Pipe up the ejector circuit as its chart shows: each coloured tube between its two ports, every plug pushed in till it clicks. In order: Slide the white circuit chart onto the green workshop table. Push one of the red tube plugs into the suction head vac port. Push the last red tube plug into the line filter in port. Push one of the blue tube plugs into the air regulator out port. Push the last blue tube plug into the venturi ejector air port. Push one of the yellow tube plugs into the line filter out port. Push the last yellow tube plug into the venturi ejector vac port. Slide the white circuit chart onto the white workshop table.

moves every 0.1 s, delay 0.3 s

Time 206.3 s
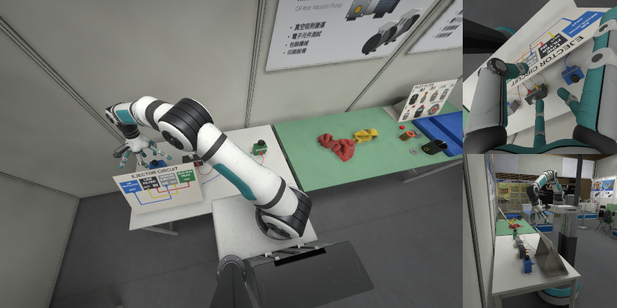C559 R398666344505597475480526595070t500457646i613463629m525534647r475534646l387463629e476567311

done
